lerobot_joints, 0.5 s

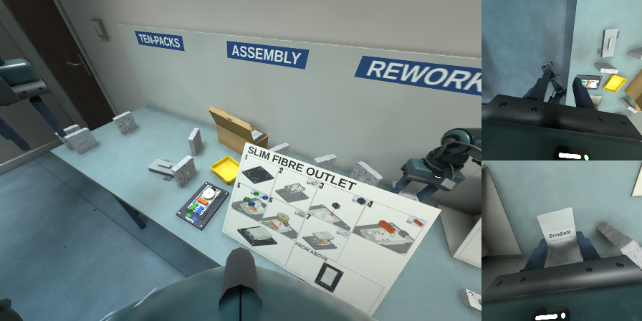R joints 80 73 -95 74 -89 75 -159, 451 -533 62, 1 0 -100, 34 94 1, 55. L joints 117 73 -91 103 -75 112 84, 391 382 326, 1 -1 -100, 77 -64 1, 45. Torso joints 439. Base. Head 0 43. Camera 112 0 522, 73 0 -68, 0 -100 0
{"right_j1.pos": 80.5, "right_j2.pos": 73.1, "right_j3.pos": -94.9, "right_j4.pos": 74.3, "right_j5.pos": -88.8, "right_j6.pos": 75.2, "right_j7.pos": -158.8, "right_grip.pos": 50, "left_j1.pos": 117.4, "left_j2.pos": 72.5, "left_j3.pos": -91.0, "left_j4.pos": 103.1, "left_j5.pos": -75.4, "left_j6.pos": 111.9, "left_j7.pos": 83.6, "left_grip.pos": 41, "t1.pos": 438.5, "forward.pos": 0.0, "left.pos": 0.0, "turn_left.pos": 0.0, "pan.pos": -0.1, "tilt.pos": 43.0}

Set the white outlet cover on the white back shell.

{"right_j1.pos": 91.1, "right_j2.pos": 73.9, "right_j3.pos": -88.1, "right_j4.pos": 85.5, "right_j5.pos": -89.7, "right_j6.pos": 92.8, "right_j7.pos": -125.6, "right_grip.pos": 47, "left_j1.pos": 117.4, "left_j2.pos": 72.5, "left_j3.pos": -91.0, "left_j4.pos": 103.1, "left_j5.pos": -75.4, "left_j6.pos": 111.9, "left_j7.pos": 83.6, "left_grip.pos": 41, "t1.pos": 438.5, "forward.pos": 0.1, "left.pos": 0.1, "turn_left.pos": 0.0, "pan.pos": -0.1, "tilt.pos": 42.9}
